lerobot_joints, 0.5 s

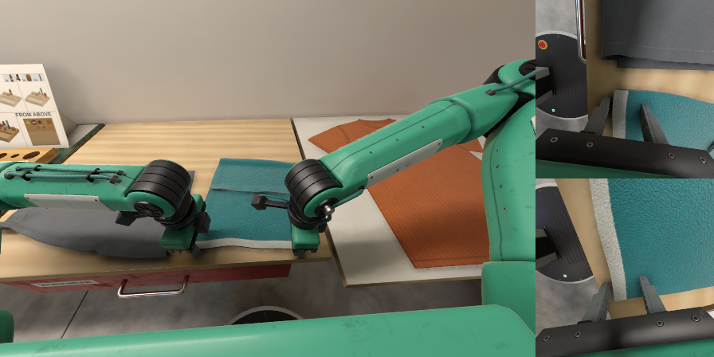R joints 109 30 -104 141 -85 76 23, 329 -90 164, 4 -1 -100, 100 -8 4, 44. L joints 89 45 -84 144 90 -94 3, 345 152 164, 5 0 -100, 99 -9 5, 44. Torso joints 444. Base. Camera 135 -5 587, 70 -4 -71, -6 -100 0
{"right_j1.pos": 109.2, "right_j2.pos": 30.4, "right_j3.pos": -103.6, "right_j4.pos": 141.0, "right_j5.pos": -84.6, "right_j6.pos": 76.3, "right_j7.pos": 22.9, "right_grip.pos": 40, "left_j1.pos": 88.8, "left_j2.pos": 45.3, "left_j3.pos": -84.5, "left_j4.pos": 143.8, "left_j5.pos": 90.0, "left_j6.pos": -93.8, "left_j7.pos": 3.1, "left_grip.pos": 40, "t1.pos": 444.2, "forward.pos": 0.0, "left.pos": 0.0, "turn_left.pos": 0.0}

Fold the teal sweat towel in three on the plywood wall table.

{"right_j1.pos": 108.8, "right_j2.pos": 30.7, "right_j3.pos": -103.9, "right_j4.pos": 140.7, "right_j5.pos": -85.3, "right_j6.pos": 76.0, "right_j7.pos": 22.4, "right_grip.pos": 38, "left_j1.pos": 88.4, "left_j2.pos": 45.5, "left_j3.pos": -84.7, "left_j4.pos": 143.3, "left_j5.pos": 89.6, "left_j6.pos": -93.5, "left_j7.pos": 2.5, "left_grip.pos": 39, "t1.pos": 443.6, "forward.pos": 0.0, "left.pos": 0.0, "turn_left.pos": 0.0}
